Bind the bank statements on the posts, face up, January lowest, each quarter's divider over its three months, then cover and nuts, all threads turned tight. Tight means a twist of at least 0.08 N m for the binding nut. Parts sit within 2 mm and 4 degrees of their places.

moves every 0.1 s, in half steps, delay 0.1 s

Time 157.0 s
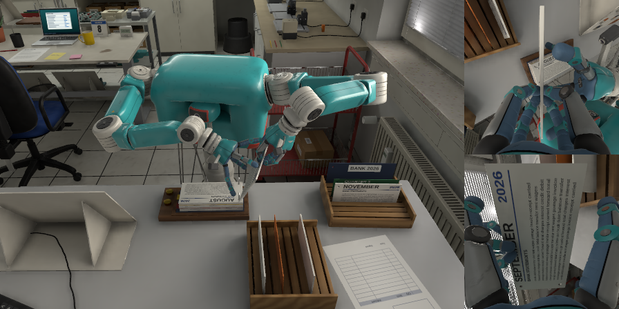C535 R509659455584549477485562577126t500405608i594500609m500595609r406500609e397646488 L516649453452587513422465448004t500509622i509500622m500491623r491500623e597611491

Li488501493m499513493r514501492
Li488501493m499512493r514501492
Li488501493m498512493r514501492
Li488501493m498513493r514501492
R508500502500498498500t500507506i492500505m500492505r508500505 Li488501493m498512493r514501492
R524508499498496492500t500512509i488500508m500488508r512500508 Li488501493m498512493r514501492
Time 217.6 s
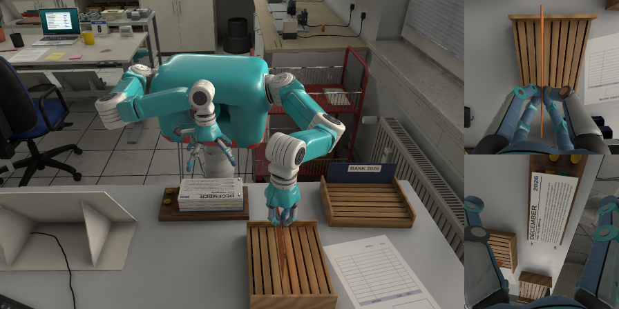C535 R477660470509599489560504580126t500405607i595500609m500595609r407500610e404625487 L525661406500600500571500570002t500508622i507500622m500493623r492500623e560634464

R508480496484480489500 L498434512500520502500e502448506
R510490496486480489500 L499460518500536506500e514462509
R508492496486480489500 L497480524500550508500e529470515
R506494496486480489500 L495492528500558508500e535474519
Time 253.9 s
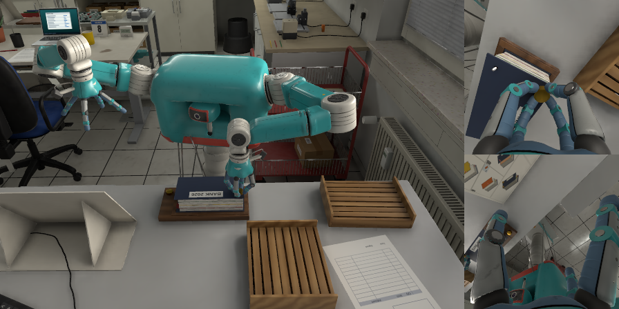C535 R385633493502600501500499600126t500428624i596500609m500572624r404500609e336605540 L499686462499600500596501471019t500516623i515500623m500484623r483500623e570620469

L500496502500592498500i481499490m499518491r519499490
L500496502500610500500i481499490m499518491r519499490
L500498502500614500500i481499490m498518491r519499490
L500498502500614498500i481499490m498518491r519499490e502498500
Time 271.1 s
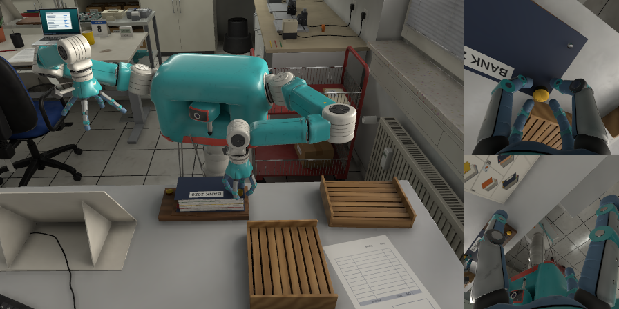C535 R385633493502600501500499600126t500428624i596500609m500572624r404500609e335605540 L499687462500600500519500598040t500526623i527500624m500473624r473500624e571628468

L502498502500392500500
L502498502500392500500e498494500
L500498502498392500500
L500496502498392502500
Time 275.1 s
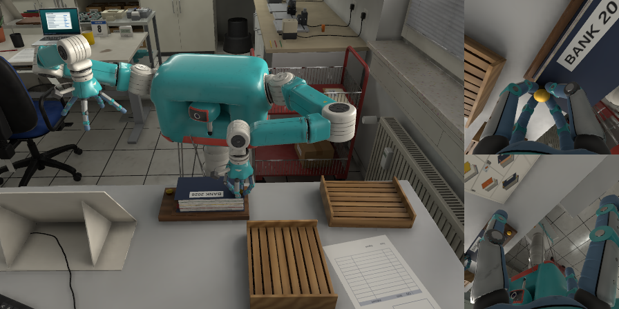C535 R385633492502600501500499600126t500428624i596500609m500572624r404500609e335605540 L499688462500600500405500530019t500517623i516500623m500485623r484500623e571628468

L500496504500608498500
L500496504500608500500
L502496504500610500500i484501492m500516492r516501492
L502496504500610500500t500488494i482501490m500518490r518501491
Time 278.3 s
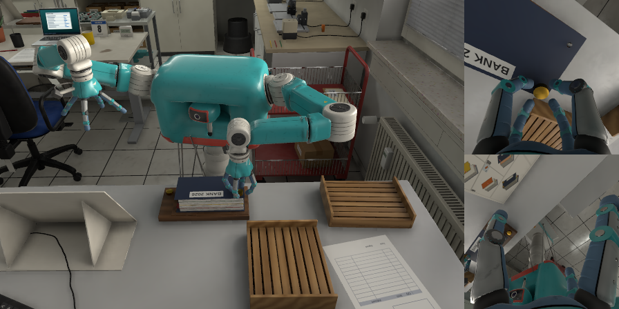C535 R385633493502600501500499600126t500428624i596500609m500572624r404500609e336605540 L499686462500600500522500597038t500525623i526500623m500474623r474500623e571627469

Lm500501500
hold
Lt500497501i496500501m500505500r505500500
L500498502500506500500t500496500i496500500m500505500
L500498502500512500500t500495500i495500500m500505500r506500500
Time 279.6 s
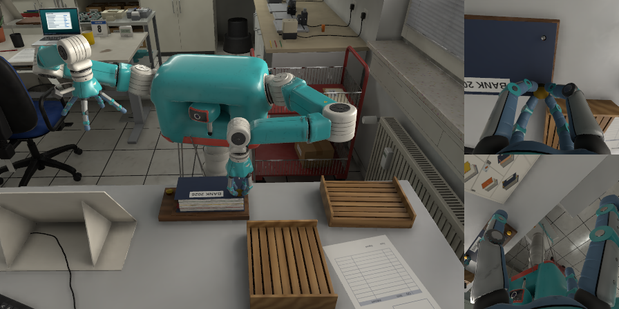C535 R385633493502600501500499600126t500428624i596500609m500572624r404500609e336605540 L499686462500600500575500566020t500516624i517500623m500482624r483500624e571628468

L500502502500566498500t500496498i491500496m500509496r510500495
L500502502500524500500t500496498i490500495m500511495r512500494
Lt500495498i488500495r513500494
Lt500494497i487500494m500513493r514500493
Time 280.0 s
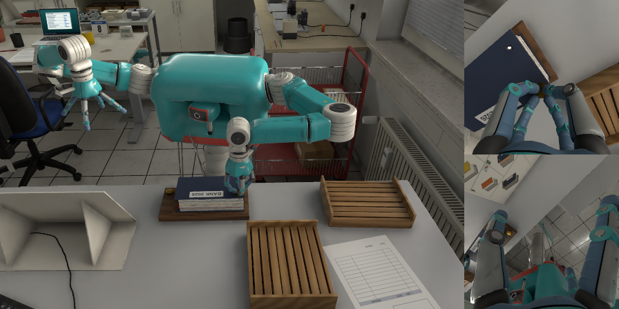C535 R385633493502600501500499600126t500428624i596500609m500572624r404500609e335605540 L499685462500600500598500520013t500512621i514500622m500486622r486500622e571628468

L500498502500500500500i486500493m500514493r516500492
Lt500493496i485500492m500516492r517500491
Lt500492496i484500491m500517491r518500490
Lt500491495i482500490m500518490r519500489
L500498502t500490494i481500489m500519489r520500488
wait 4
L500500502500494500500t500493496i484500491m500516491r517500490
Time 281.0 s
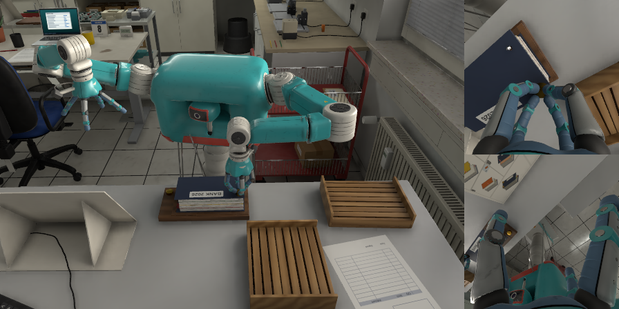C535 R385633493502600501500499600126t500428624i596500609m500572624r404500609e335605540 L499685462500600500598501520012t500512621i514500622m500486622r486500623e571628469

L500502502500486500500t500502499i496500497m500504496r505500496
L500504502500472500500t500511501i508500500m500492500r492500500
L502506502502460500500t500514502i512500501m500488501r488500501
L502504502502438500500t500512502i514500502m500487502r486500501
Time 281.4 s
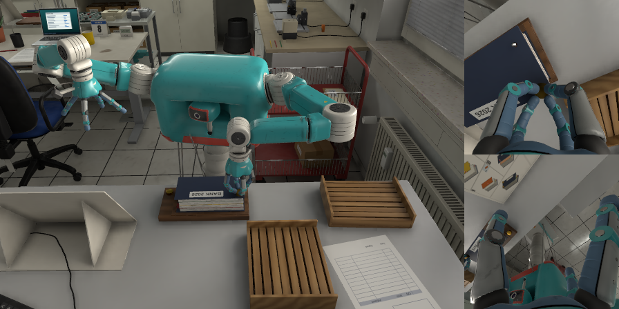C535 R385633493502600501500499600126t500428624i596500609m500572624r404500609e335605540 L499686462499600500594501534020t500517621i516500621m500484621r484500621e571628468

L500502502500420500500i509500501r489500501
L500500502498412500500i503500501m500497501r496500501
L500500502500412500500r500500501
L500498500500410500500m500501500r502500500
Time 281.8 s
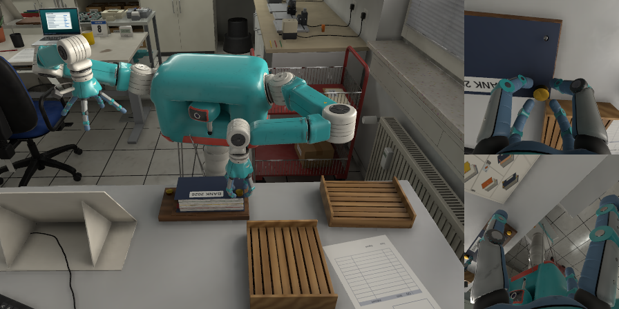C535 R385633493502600501500499600126t500428624i596500609m500572624r404500609e335605540 L499687463500600500558500581039t500526623i527500623m500473623r472500623e571628468

L500498500500416500500i499500500e500494500
L500496502500448502500
L500496502
L500498502498498500500
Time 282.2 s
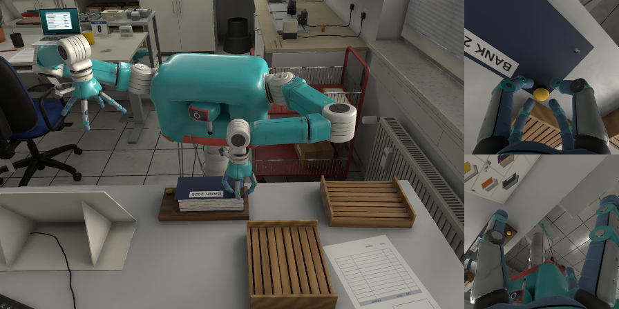C535 R385633493502600501500499600126t500428624i596500609m500572624r404500609e335605540 L499687463500600500514500599039t500526623i526500623m500474623r474500623e571628468

hold
hold
L502496500500506500500t500497500i495500500m500504500r504500500
L502496500500512500500t500496500m500505500r505500500
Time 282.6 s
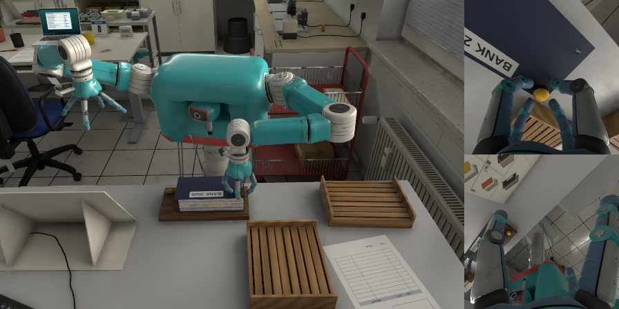C535 R385633493502600501500499600126t500428624i596500609m500572624r404500609e335605540 L499687462500600500514500599039t500526623i526500623m500474623r474500623e571628468

L500498502500518500500t500496500i494500500m500505500r505500500
L500498502500524500500t500496501i494500500m500505500r505500500
L500498502500536500500t500496501i494500500m500505500r505500500
L500498502500552500500t500495500i494500500m500505500r505500500
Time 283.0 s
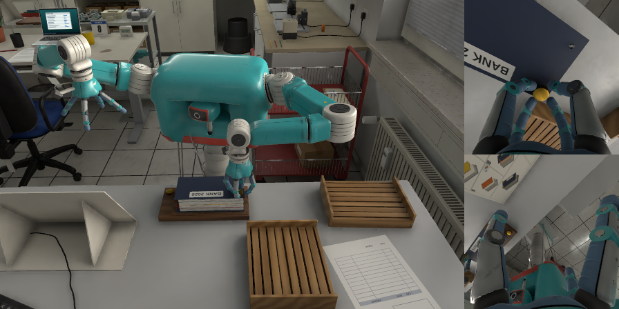C535 R385633493502600501500499600126t500428624i596500609m500572624r404500609e335605540 L499687462500600500530500595028t500521623i519500624m500480623r480500623e571628468

L500498502500580498500t500494500i499500500m500506500r505500500
L500498502500602498500t500494500i499500499m500501500r501500500
L500498502500612498500t500497499i493500498m500506498r505500498
L500498502500606500500t500492495i484500493m500514493r513500493e498498500
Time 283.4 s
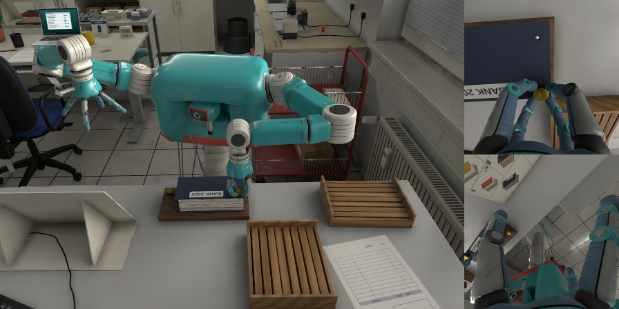C535 R385633493502600501500499600126t500428624i596500609m500572624r404500609e335605540 L499687462500600500581500558022t500517624i518500624m500481625r482500624e571629468

L500498502500568500500t500487492i478500488m500522487r521500488
L500496502500524500500t500485491i477500486m500523486r523500487
Lt500486492i477500487
Li478500487m500522487
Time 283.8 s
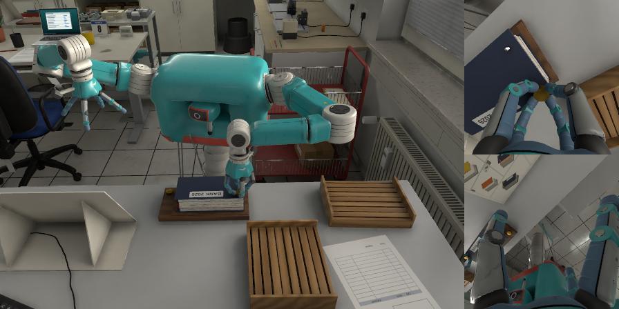C535 R385633492502600501500499600126t500428624i596500609m500572624r404500609e335605540 L499687462500600500598500521019t500516623i516500623m500483623r484500623e571629468

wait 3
L500494502
hold
hold
L500494502500494500500t500493497i488500495m500512495r512500495
L500494502500486500500t500499500i499500500m500501500r501500500
L500492502500476500500t500501500i501500500m500499500r499500500
L500492502500462500500t500502499i502500499m500498499r498500499
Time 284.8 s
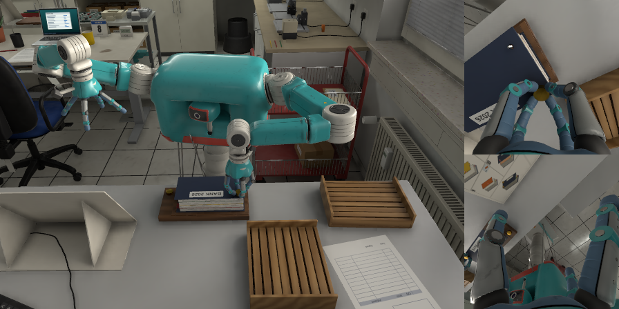C535 R385633492502600501500499600126t500428624i596500609m500572624r404500609e335605540 L499687462500600500596500528022t500517623i517500624m500482624r482500624e571628468

L500494502500440500500t500503499i503500499m500497499r497500499
L500494502500422500500t500508499i509500499m500492499r493500499
L500494502500414500500t500507500i508500500m500493500r493500500
L500496500500412502500m500495500r495500500
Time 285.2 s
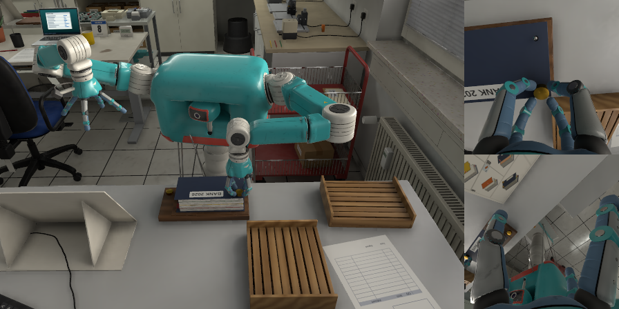C535 R385633493502600501500499600126t500428624i596500609m500572624r404500609e335605540 L499686463500600500571500570032t500523622i522500623m500477623r478500623e571628468

L502496500498412502500i502500500e502492502
L502498502500418500500
L500498502500450500500
L500498502500482500500
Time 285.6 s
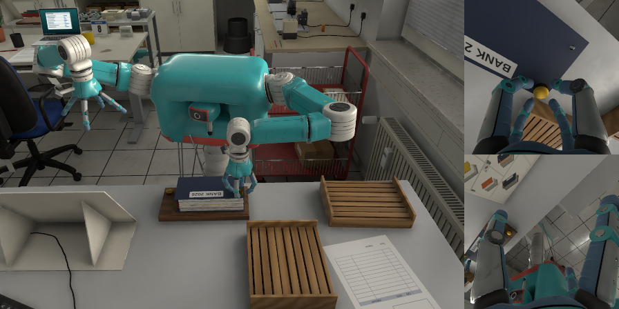C535 R385633493502600501500499600126t500428624i596500609m500572624r404500609e335605540 L499686462500600500518500598038t500525623i526500623m500474623r474500623e571627469

hold
hold
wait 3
L500500500
hold
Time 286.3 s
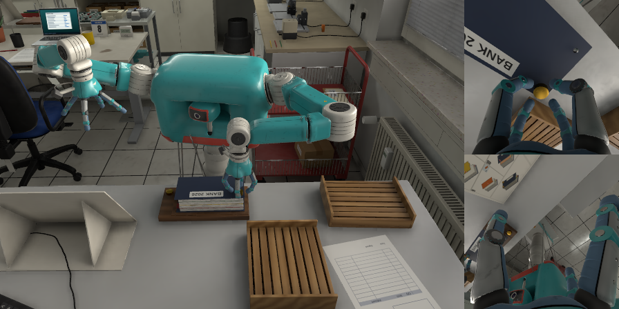C535 R385633493502600501500499600126t500428624i596500609m500572624r404500609e335605540 L499686462500600500514500599038t500525623i526500623m500474623r474500623e571627468

hold
hold
L500496502500506500500t500496500i495500500m500505500r504500500
L500496502500514500500
L502498502500518500500i495500500m500505500r504500500
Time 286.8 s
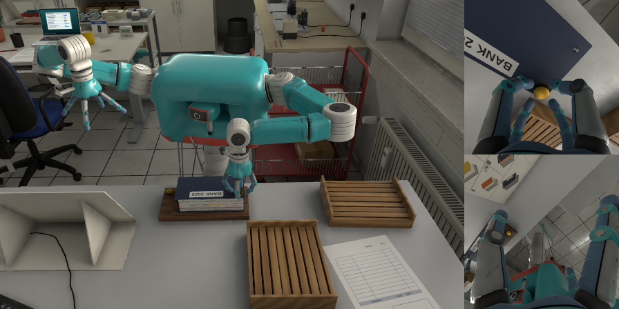C535 R385633493502600501500499600126t500428624i596500609m500572624r404500609e335605540 L499686462500600500518500598035t500524623i524500623m500476623r476500623e571627468

L502498502500522500500t500496500i495500500m500505500r504500500
L500498502500536500500i495500500m500505500r504500500
L500498500500552500500t500496500i495500500m500505500r504500500
L500496500500578500500t500496501i494500500m500505500r505500500
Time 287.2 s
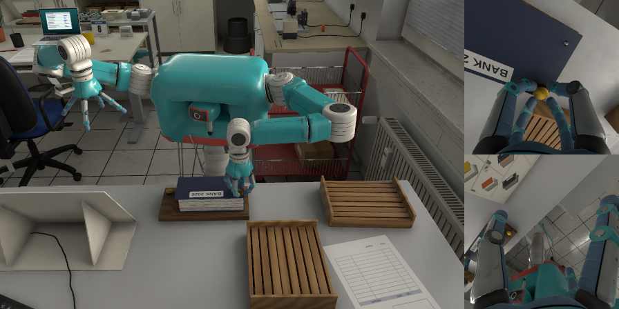C535 R385633493502600501500499600126t500428624i596500609m500572624r404500609e335605540 L499686462500600500535500594026t500520623i519500623m500481623r480500623e571628468

L500496502500602500500t500496500i499500499m500500499r505500500
L500498502500614498500t500501500i500500499m500499499r505500500e502496500
L500500502498606498500t500497498i493500497m500506497r504500498
L500498502500566500500t500491496i484500494m500516494r511500494
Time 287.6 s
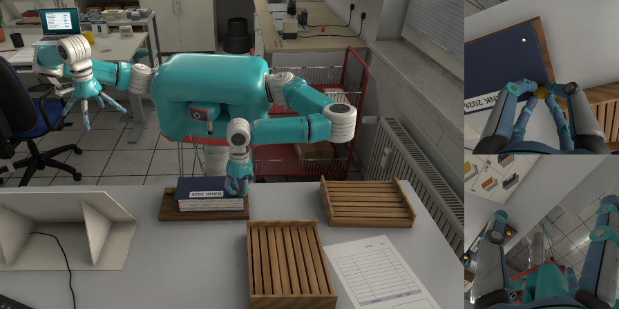C535 R385633493502600501500499600126t500428624i596500609m500572624r404500609e335604540 L499686462500600500588500548023t500517623i518500624m500481623r483500624e571628468

L500498502500524500500t500486493i478500489m500521490r518500489
L502500502500504500500t500490495i482500491m500516492r516500491
Lt500495497i487500493m500512494r511500494
L500498500500500500500t500494497i485500493m500514493r513500494
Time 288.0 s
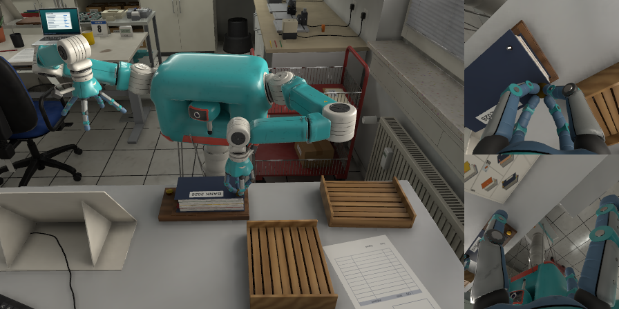C535 R385633493502600501500499600126t500428624i596500609m500572624r404500609e335604540 L499686462499600500598501520012t500512621i514500622m500486622r486500622e571628468

Lt500493496i484500491m500515492r514500492
Lt500492496i483500491m500516491r515500492
Lt500491495i482500489m500517490r516500490
L500498502500500500500t500490495i481500489m500518489r517500490
Lt500490494i480500488m500519489r518500489
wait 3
L502500502500492500500t500492495i483500490m500516490r515500491
L502504502500484500500t500501499i495500496m500504497r504500497
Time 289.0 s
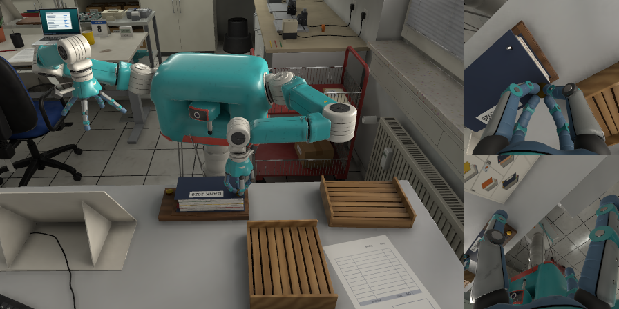C535 R385633493502600501500499600126t500428624i596500609m500572624r404500609e335604540 L499685462500600500598500519012t500512621i514500623m500487622r486500622e571628468

L502504502500474500500t500511501i508500500m500492500r492500500
L502504502500460500500t500513502i512500501m500488501r488500501
L502504502500438500500t500514503i514500502m500486502r487500502
L502502502500420500500t500506502m500489502
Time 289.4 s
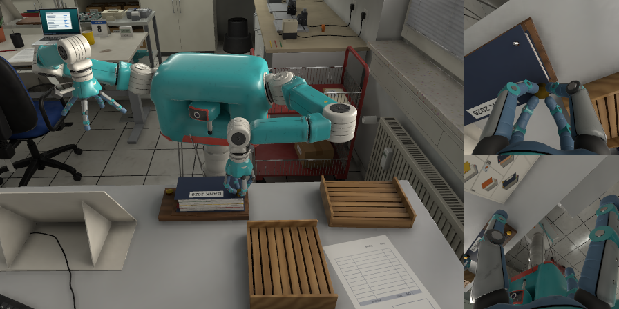C535 R385633493502600501500499600126t500428624i596500609m500572624r404500609e335604540 L499686462499600500592501539025t500520622i518500622m500482622r481500622e571628469

L500500502500412500500t500502501i504500501m500496501r497500501
L500500500500412500500t500499500i501500500m500500501
L500500500500410500500i499500500m500502500r501500500
L500498502500416500500e500494500
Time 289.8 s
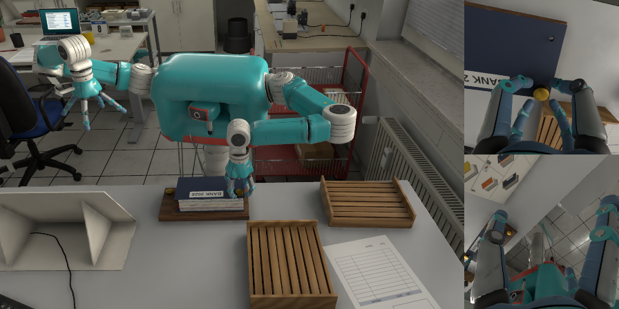C535 R385633493502600501500499600126t500428624i596500609m500572624r404500609e335604540 L499687462500600500551500586040t500526624i527500624m500473624r473500623e571629468

L500496502500448502500
hold
L500498502500498500500
hold
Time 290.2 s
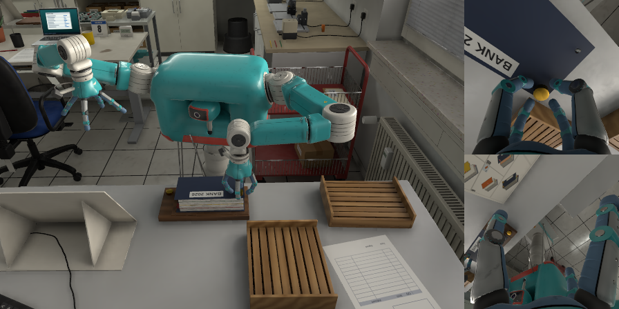C535 R385633493502600501500499600126t500428624i596500609m500572624r404500609e335604540 L499687462500600500513500599038t500526623i526500623m500474624r474500623e571628469

Lt500495500i495500500m500505500r504500500
L502496502500506500500t500494500m500506500r505500500
L502496502500512500500t500494500i494500500m500506500r505500500
L500498500500518500500t500494500i494500500m500506500r505500500
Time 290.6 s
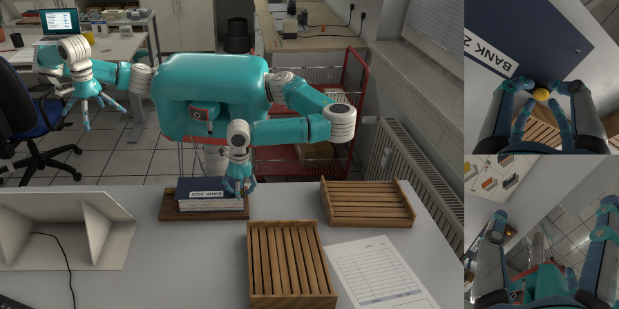C535 R385633493502600501500499600126t500428624i596500609m500572624r404500609e335604540 L499687462500600500515500599031t500522623i523500623m500477624r477500623e571628468

L500498500500524500500t500494500i494500500m500506500r505500500
L500498502500536500500t500494500i494500500m500506500r505500500
L500498502500552500500t500500499i499500499m500501499r505500500
L500498502500578500500r505500500
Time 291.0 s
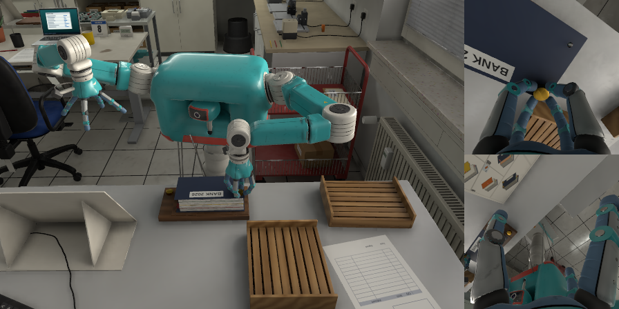C535 R385633493502600501500499600126t500428624i596500609m500572624r404500609e335604540 L499687462500600500534500594022t500517624i518500624m500482624r482500623e571628468

L500498502500602498500t500492496i490500495m500511495r508500496
L500498502498614498500t500486494i482500492m500519491r514500492
L500498502500606500500t500486494i481500491m500520490r516500491e498494500
L500496502500568500500t500485493i480500490m500521489r518500490
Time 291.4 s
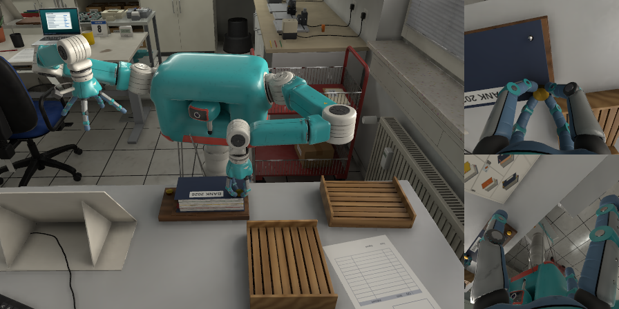C535 R385633492502600501500499600126t500428624i596500609m500572624r404500609e335604540 L499687462500600500587500549020t500516623i517500623m500483624r484500623e571629468

L500496502500524500500t500487495i483500492m500519491r516500492
Lt500488494i484500492m500518491r515500492
Lt500488494
Lt500491496i488500495m500514494r511500495
L500498502500494500500t500497499i496500498m500505498r504500498
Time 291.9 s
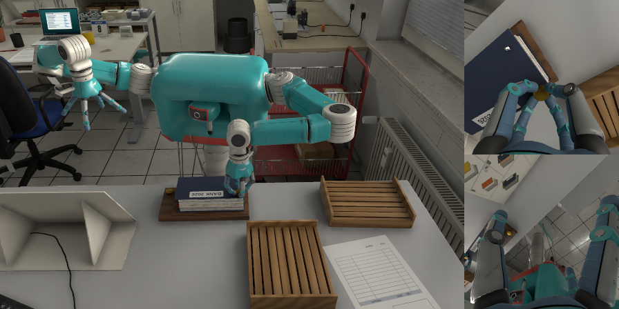C535 R385633492502600501500499600126t500428624i596500609m500572624r404500609e335604540 L499687462500600500598500521019t500515624i517500623m500483624r484500623e571628468

L500498502500488500500t500501500i501500500m500499500r499500500
L500498502500482500500t500502500i502500500m500498500r498500500
L500498502500476500500t500503500i503500500m500497500r497500500
L500498502500464500500t500504500i504500500m500496500r496500500
